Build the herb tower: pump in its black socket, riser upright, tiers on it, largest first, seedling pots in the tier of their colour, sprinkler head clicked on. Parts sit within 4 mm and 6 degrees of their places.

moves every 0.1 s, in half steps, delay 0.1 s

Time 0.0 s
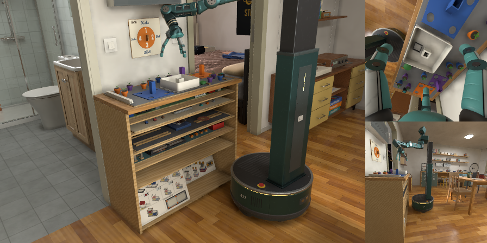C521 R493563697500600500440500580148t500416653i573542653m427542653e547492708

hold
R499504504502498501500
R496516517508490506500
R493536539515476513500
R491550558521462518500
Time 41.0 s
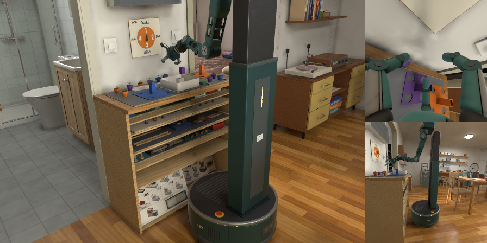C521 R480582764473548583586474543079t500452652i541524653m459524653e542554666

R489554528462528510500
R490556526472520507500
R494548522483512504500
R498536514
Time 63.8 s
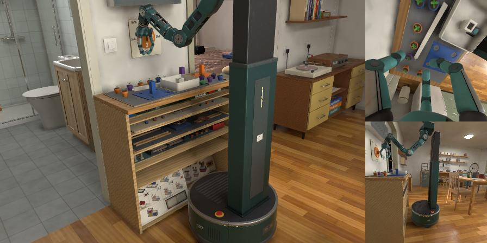C521 R447562708502600498555497417046t500442653i515509653m485509653e504541669

R500554500e504548498
R500550500e503546500
R500548500e501544498
R500540500e500542500
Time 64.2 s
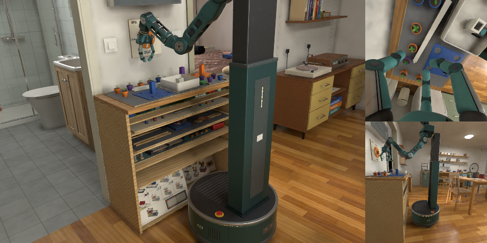C521 R447573708502600498555497417046t500442653i515509653m485509653e504550669

R500542500e500542500
R500540500e499542502
R500542500e499542502
R500542500e500542500
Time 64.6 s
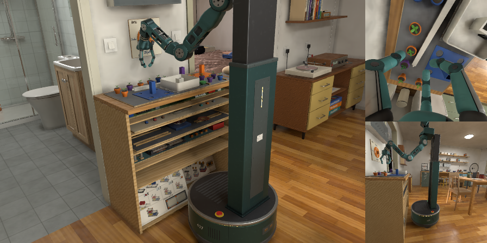C521 R447582708502600498555497417046t500442653i515509653m485509653e504559669

R500542500e500542500
R500542500e500542500
R500540500e500542500
R500540500e500542500
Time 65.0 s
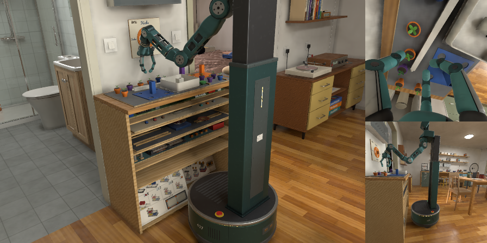C521 R447590708502600498555497417046t500442653i515509653m485509653e504568669

R500542500e500542500
R500542500e500542500
R500538500e499542502
R500532500e495540503
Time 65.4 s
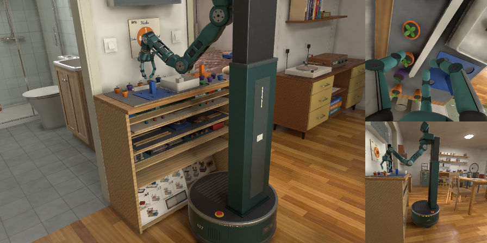C521 R447598708502600498555497417046t500442653i515509653m485509653e504574669

R500520500e496528502
hold
R500500500
hold
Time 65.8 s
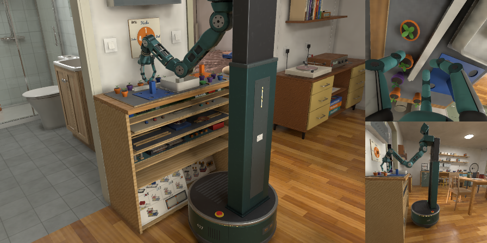C521 R447601708502600498555497417046t500442653i515509653m485509653e503580669

hold
hold
Rt500504500i512507500m488507500
Rt500510500
Rt500512500
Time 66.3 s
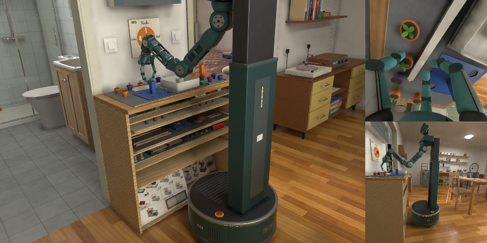C521 R447601708502600498555497417048t500443653i517510653m483510653e504580669

Rt500512500
Rt500512500
Rt500512500
Rt500505500i499500500m501500500
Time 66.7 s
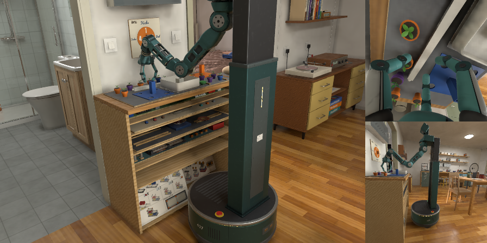C521 R447601708502600498555497417053t500457653i527516653m473516653e504580669

Rt500502499i495497498m505497498
Rt500503500i500500499m500500499
Rt500503499i499499499m501499499
Rt500506499i496497499m505497499
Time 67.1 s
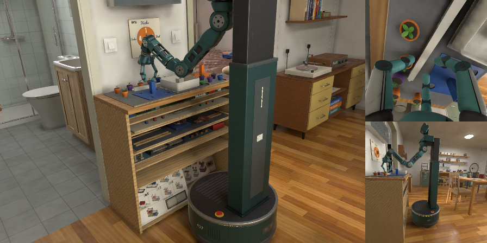C521 R447601708502600498555497417045t500465652i525514651m475514652e504580669

Rt500508498i490494497m510494497
Rt500509498i489494496m511494496
Rt500498501i504503501m495503501
Rt500496502i510506503m490506503
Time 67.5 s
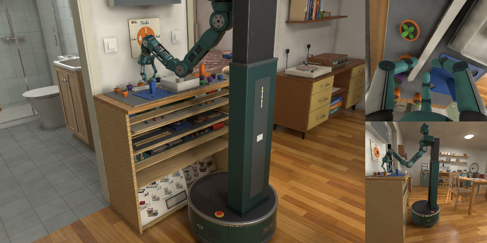C521 R447602708502600498555497417026t500474650i516509649m484509649e504580669

hold
hold
R500516500
R500530500
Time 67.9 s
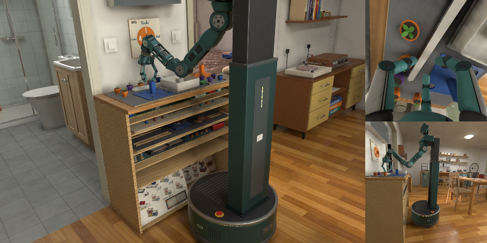C521 R447602708502600498555497417046t500469652i527516652m473515652e504580669

R501540498
R501538498
R500532500
R502526501
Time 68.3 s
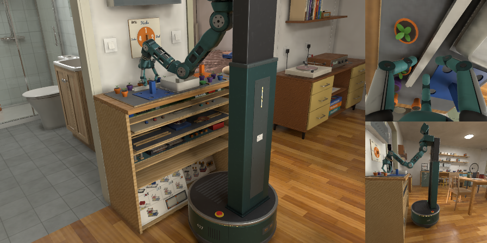C521 R447609708502600497555497417046t500469653i527516652m473516652e507583667

R502518501
R500512500
hold
hold
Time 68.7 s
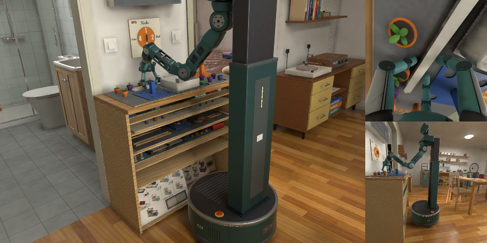C521 R447613708502600498555497417046t500469653i527516652m473516652e507584667

hold
Rt500512502i490494500m510494500
hold
Rt500514501i491495500
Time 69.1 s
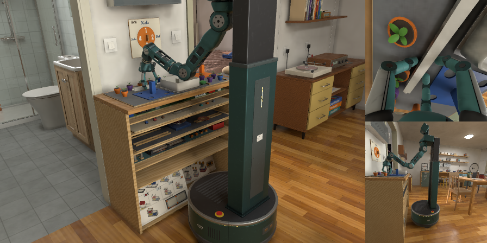C521 R447613708502600498555497417031t500477654i521512652m479512653e507584667

Rt500515499
R500502500498500499500t500516498i494497499m506497499
Rt500519496i492495499m508495499
R501506498t500526490i489494498m510494498
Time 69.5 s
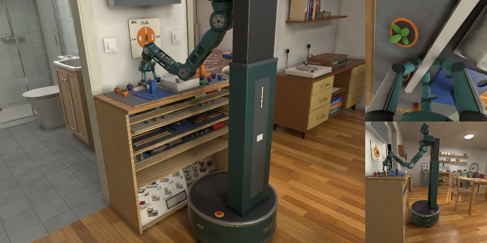C521 R447612709501600498555497417027t500480658i520511654m480511654e507584667

Rt500532483i487492496m512493496
Ri485491493m514492493
Ri486492493
hold
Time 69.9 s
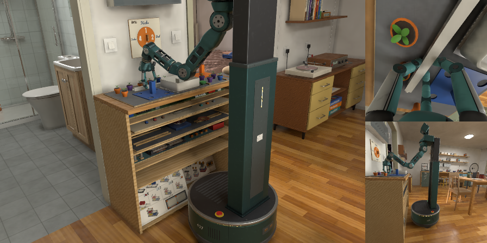C521 R447612709502600498555497417025t500481657i519511655m481511654e507584667

hold
R501492498
R501476498
R500460500499500502500
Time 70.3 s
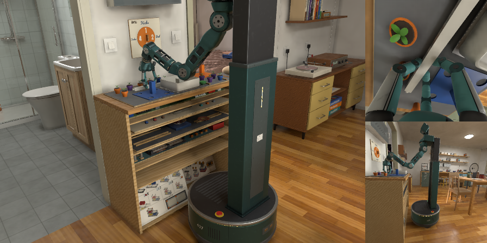C521 R447610708502600497555497417025t500481657i519511654m481511654e507583667

R502454501497500503500
R509442502493500508500
R516430506488498516500
R530422511482494527500
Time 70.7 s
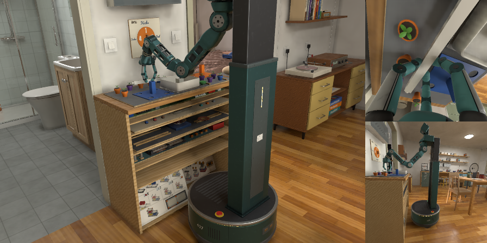C521 R448598709496600493556497417025t500481657i519511654m481511654e505581671

R543420511477490536500
R550420512476488543500
R555422511476488545500
R559424509476488545500
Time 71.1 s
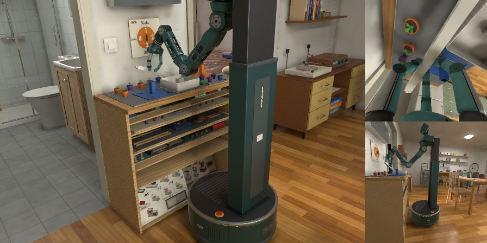C521 R457582711469592476563501422025t500481657i519511654m481511654e514581682

R560426507475490544500
R561430503475492544500
R565432501472494544500
R571438495466496545500
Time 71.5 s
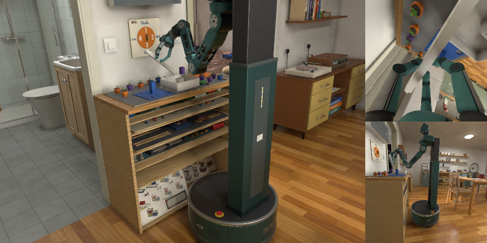C521 R467568711447576462566507425025t500481657i519511654m481511654e525582689

R575442494462496544500
R577450491457498542500
R577456488456498541500
R576460487454498540500
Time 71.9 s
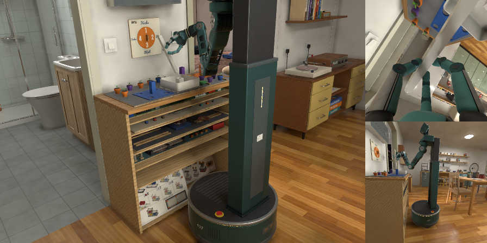C521 R482556709429544444564507424025t500481657i519511654m481511654e541585691

R573466487454498537500
R564488487460500534500
R550512491468500528500
R528530495483498517500
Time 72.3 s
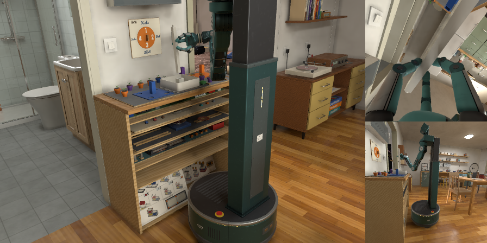C521 R498551706423503437563500423025t500481657i519511654m481511654e554593680

R510536498
R501528498
R498512499498500499500
hold
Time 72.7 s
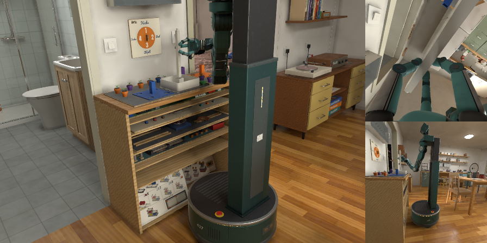C521 R499556706423499436564499423025t500481657i519511654m481511654e555595676

R500498500500500500500
hold
R500500500
hold
hold
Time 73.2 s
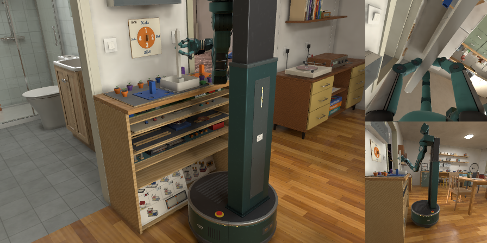C521 R499556706423499436564499423025t500481657i519511654m481511654e555595676

R500510500501502498500
R500520500503504497500
R500524500
R500522500
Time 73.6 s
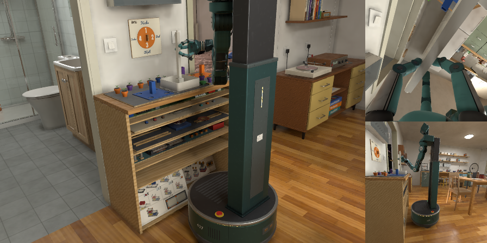C521 R499559706422501438562499422025t500481657i519511654m481511654e555596674

R500526500
R500536500
R499542502
R497546503
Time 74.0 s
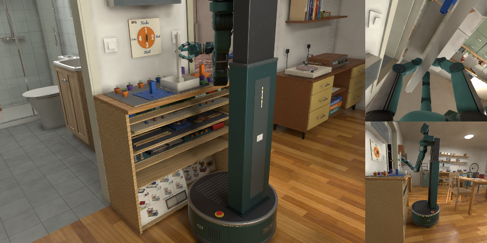C521 R499563706422499438562500422025t500481657i518511654m480512654e555597671

R496544502
R496542502
R497536500m512493495
R499532502m509495496
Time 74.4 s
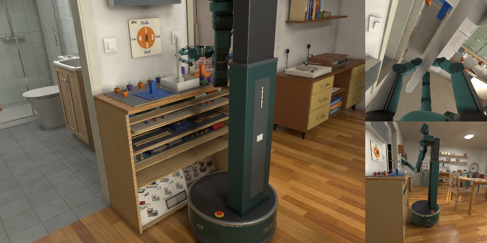C521 R499568706422499438562500422025t500481657i518510654m480511654e555598669

Rm507496496
R497520503m506497497
Ri493496497m505497498
Rm504498498
Rt500513493i510506500m492504500
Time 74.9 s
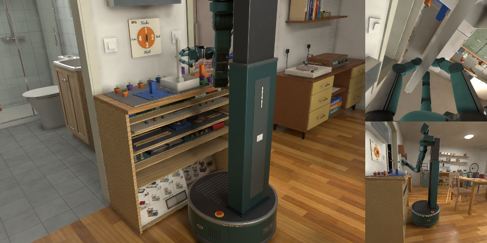C521 R499569705422499438562500422025t500480657i517510653m480512654e555598668

Rt500490497i509505499m490506499
Ri508505498m490506499
Rt500490497i509505498m490506499
Rt500483499i511506499m498501500
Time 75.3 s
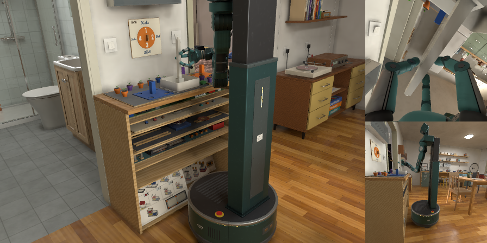C521 R499571706422500438562499422046t500472654i526515652m469518653e555599668

Rt500486501i506503501m503498501
Rt500494501i499500501m505497500
Rt500503500i496498501
Rt500506498
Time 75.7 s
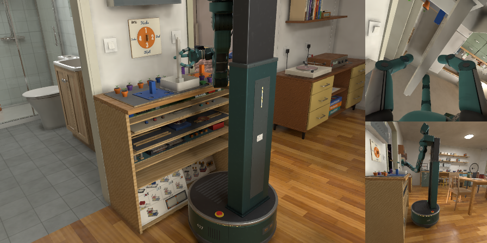C521 R499571706422501438562499422055t500462654i531518653m471517653e555598668

Rt500505498
Rt500503499
hold
hold
R511500509t500497500i502501500m497502500
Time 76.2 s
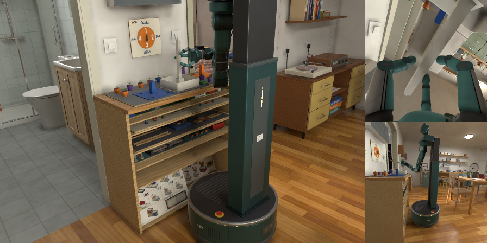C521 R499571706422501438562499422050t500467653i529517653m472516653e555598668

R523500520
R530498526i502501500
R529494531496502499500
R515480537487506497500
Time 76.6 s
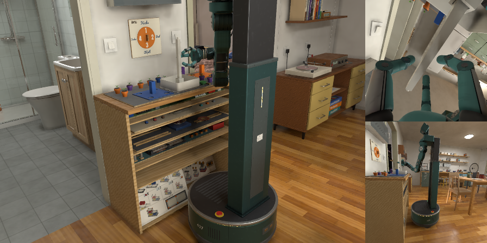C521 R503571710422501438562499422055t500464653i531518653m469518653e557597672

R496464544478512494500
R473448546470516492500
R457436542465518491500
R446426538463520491500
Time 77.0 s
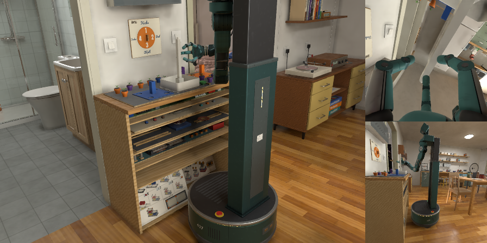C521 R501563719417494445555482418056t500463653i531518653m469518653e556594679

R440424529463522491500
R436422521464522492500
R434422514466520494500
R432424507466520494500
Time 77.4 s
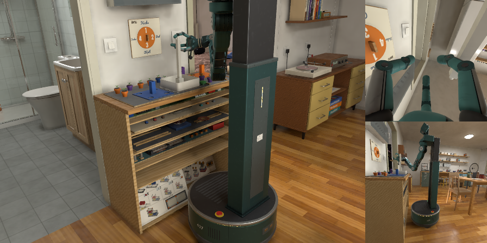C521 R489547725409487460541458419056t500463653i531518653m469518653e551590686

R432426499464522495500
R434428493464522498500
R435432489462524501500
R438436486459524504500
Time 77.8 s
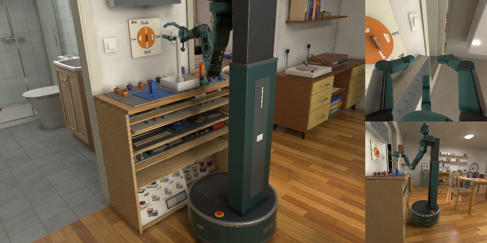C521 R475531725404482478528438427056t500463653i531518653m469518653e542586691

R441442483457524507500
R445450478454524510500
R447460475451524513500
R453472472450522515500
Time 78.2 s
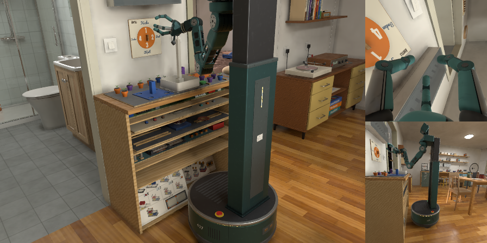C521 R462520722403474502521419445056t500463653i531518653m469518653e530582691

R455484469446520516500
R460498467443520516500
R462512467442518518500
R468526464442516518500
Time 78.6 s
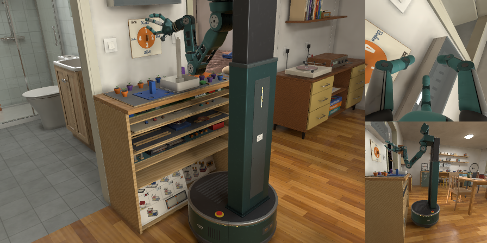C521 R455517717408469524524407472056t500463653i531518653m469518653e521582686

R471538461442516518500
R476550460441516515500
R480560459441516515500
R486570458444516515500
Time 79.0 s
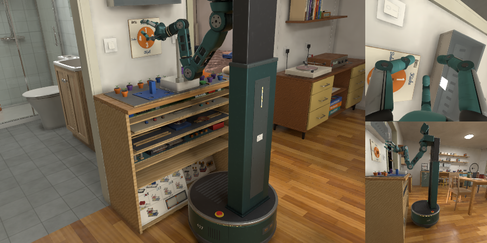C521 R448526709417475550536407513056t500463653i531518653m469518653e517589670

R492576458444516515500
R499582459444516515500
R504586459447516515500
R511588457448516513500
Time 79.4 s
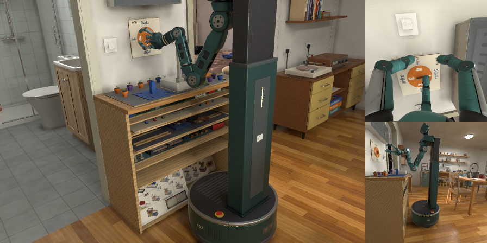C521 R447540702425488565547420539056t500463653i531518653m469518653e522594659

R515588455448516513500
R518588455447514515500
R521586455447514515500
R524582455447514512500
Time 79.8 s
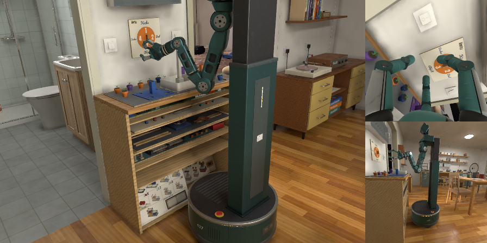C521 R450559693433507574559444558056t500463653i531518653m469518653e534600648

R525580453447514512500
R527576454448514513500
R527570454450512515500
R526558459456510514500
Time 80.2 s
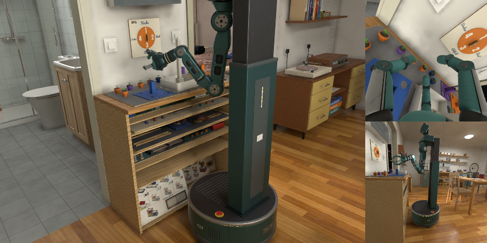C521 R456578682440531573571478567056t500463653i531518653m469518653e551603642

R522546466464508514500
R514538478479504511500
R508530491491500508500
R503518497
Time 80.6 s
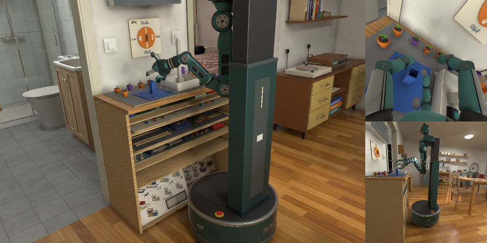C521 R460588676440541568575499567056t500463653i531518653m469518653e562602640

hold
hold
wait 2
Rt500492500i493496500m508495500
hold
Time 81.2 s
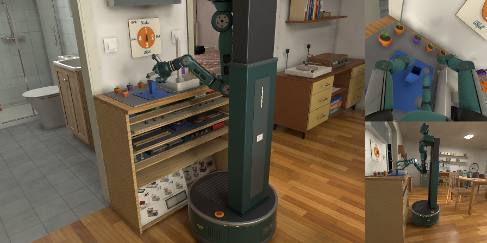C521 R460589676439541568574500567056t500463653i531518653m469518653e562602640

hold
hold
hold
hold
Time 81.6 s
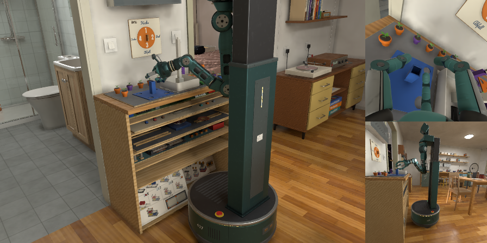C521 R460589676439541568574500567049t500456653i524514653m477514653e562602640

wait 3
R500516500
R501530498502502501500
R501538498
R501538498
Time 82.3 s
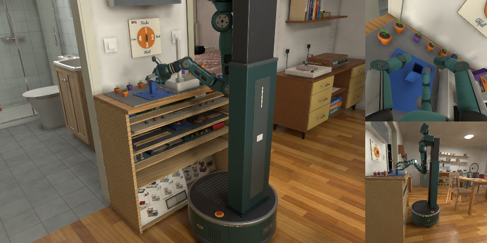C521 R460594675439540568575500566049t500456653i524514653m477514653e566602640

R500532500
R500526500
R500518500
R500512500
